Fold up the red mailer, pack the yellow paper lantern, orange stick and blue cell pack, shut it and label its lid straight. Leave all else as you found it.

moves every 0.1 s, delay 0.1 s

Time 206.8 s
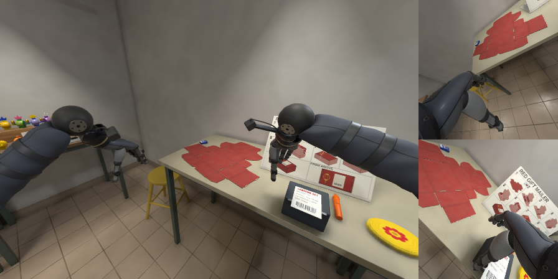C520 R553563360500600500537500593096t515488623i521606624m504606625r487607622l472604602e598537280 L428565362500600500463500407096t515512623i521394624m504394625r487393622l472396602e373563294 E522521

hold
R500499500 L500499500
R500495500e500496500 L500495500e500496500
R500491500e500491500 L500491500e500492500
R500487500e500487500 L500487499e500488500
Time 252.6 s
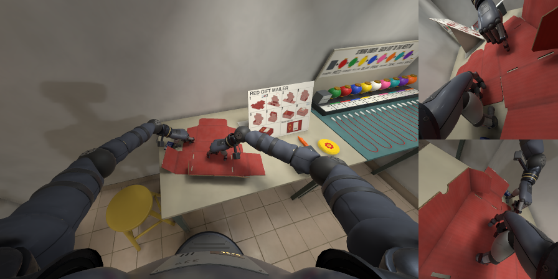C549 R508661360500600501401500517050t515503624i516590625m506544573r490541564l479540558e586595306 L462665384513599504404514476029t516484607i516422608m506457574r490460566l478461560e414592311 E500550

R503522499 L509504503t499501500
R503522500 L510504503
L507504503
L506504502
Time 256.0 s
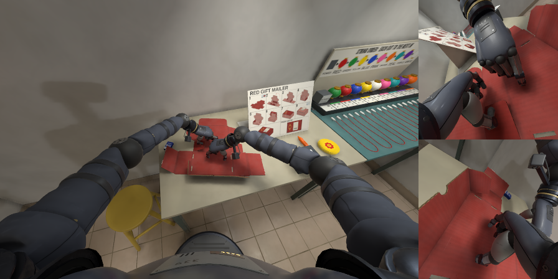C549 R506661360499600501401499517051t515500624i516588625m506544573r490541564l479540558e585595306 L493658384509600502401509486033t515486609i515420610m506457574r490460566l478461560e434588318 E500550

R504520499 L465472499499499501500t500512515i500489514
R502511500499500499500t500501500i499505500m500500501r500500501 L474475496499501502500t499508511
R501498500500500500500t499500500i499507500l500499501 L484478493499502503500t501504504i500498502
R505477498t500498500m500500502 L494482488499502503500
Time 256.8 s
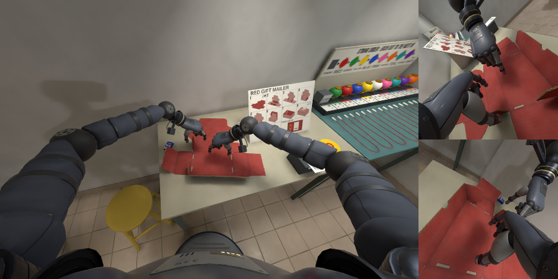C549 R511643357499600502401499517056t515498624i515595625m506544574r490540566l478539559e594588304 L481639372502600501401502488051t516499624i515408625m506457574r490460566l478461560e406575314 E500550

R522485481500513501500 L512496477499501502500
R526496475500517501500 L517500476500501501500
R527500472500518501500 L520506476
R526502472500518502500 L522516478
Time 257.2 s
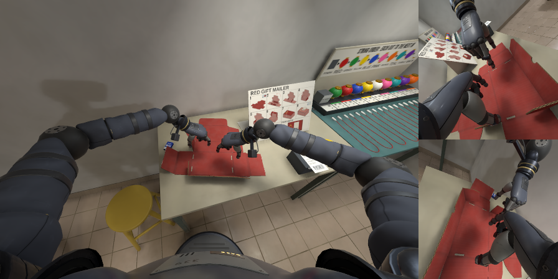C550 R521637348499600502407498537056t515498624i515595625m506544574r490540566l478539559e607583296 L486638362500600500401500489051t515499624i515408625m506457574r490460566l478461560e403572313 E500550

R526502473500518502500 L522525482
R526503473500518501500 L514535489e513515502
R526502473500518501500 L505542495
R526502473500519501500 L500539499500500500500
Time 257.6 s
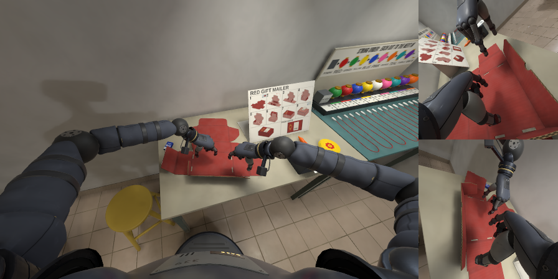C550 R532637335497600504421495561056t515498624i515595625m506544574r490540566l478539559e620581280 L494651355500600500401500489051t515499624i515408625m506457574r490460566l478461560e407576313 E500550

R526502472500519501500 L500533500
R526503471500519501500 L500526501
R523507470500519501500 L500521500
R514517470499517500500 L497522498i500498500
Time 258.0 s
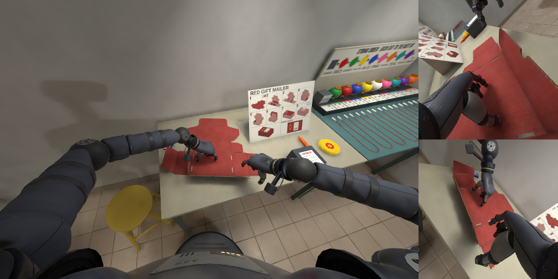C549 R544638323497600506442493581056t515498624i515595625m506544574r490540566l478539559e629577265 L495661357501600500401501489054t516502624i515410625m506457574r490460566l478461560e411584313 E500550

R505529475498513499500 Lt499495501
R500542490499508500500 L496522499t499494501i500496501
R499547502 Lt499493501i500495500
R501534506 Lt499492501
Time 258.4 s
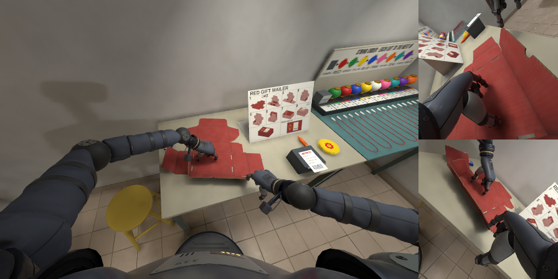C549 R546651314496600506456493590050t515498624i516583626m506544574r490540566l478539559e629581258 L495661357501600501401502489054t516503624i515411626m506457574r490460566l478461560e412585314 E500550

R501516509i499517498 Lt499492501i501494500
R500505510499500499500i498522498 Lt499491501i502494500
Ri498526497
R500502509i497530496 Lt499490501i503493499
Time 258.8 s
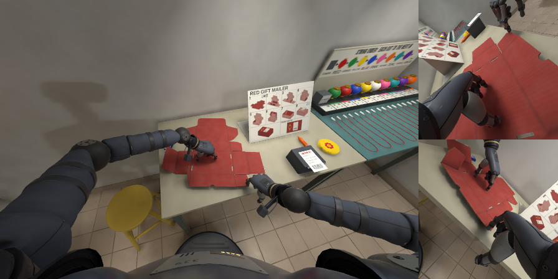C549 R546657314497600505456494590048t515498624i516579627m506544574r490540566l478539559e628585258 L495661358501600501401501489054t515502624i513409626m506457574r490460566l478461560e412585314 E500550

Ri498532494 Lt499490501
R500501512i498534493 Lt499489501
R500502524501498500500i499534491e498500511 Lt499488501i504495500
R500502537502496501500i500533491 Lt500486501
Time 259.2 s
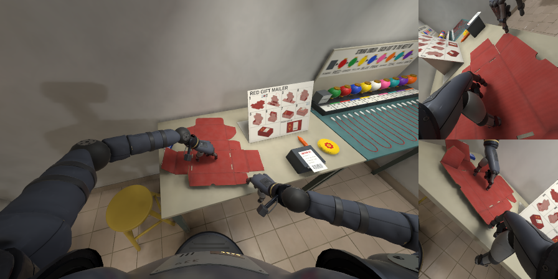C549 R547657315498600505456495590052t515498624i514586627m506544574r490540566l478539559e627585258 L494661358500600502401500488057t514503624i513405625m506457574r490460566l478461560e411585314 E500550

R499502542502491502500i501534490 Li505499501
R496501541501486502500i503534489 Lt503487502i503510502m500500499l500500499
R490500538501483501500i504534488 Lt504478502i503523502m500500497r500500497l501500498
R484498536501481501500i505535487 Lt505465500i504535500l501500497
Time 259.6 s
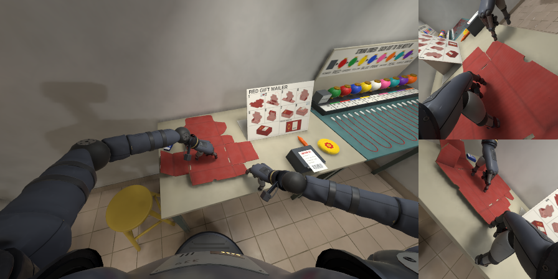C549 R549658328496600506445493583053t515498624i512588627m506544574r490540566l478539559e626583264 L494661359500600502401500488060t511505623i512403624m506457574r490460566l478461559e411584314 E500550

R479498531500480502500i506535488 Lt505456498i506539497m500500497r500500497
R475498527500480502500i507534488 Lt505464498i505527497m500500497r500500497l501500497
R471498521501481502500i508531489 Lt506477499i503507500m500500497r500500497
R466497516501481502500i509532489 Lt508487500i500489502m500500497r500500497l501499498
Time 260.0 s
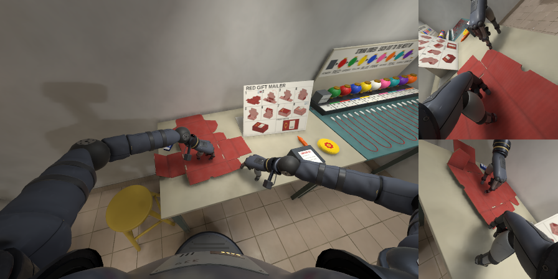C549 R544659338495600505425494566050t515498624i514582628m506544574r490540566l478539559e623580276 L493661358499600502401499488031t507493624i517439623m506457570r490460562l479461556e411584314 E500550

R460497509501485502500i507538489e484500528 Lt508492500i499481503m500500497r500500497l500500498
R457498499501489502500i506541490 Lt507497500i499478503m500500497l500500498
R473501485i497492502 Lt506501501i498477503m500500497r500499498l500500498
R484500478i494482506 L500522495t506504501i498477502m500499498l500499499
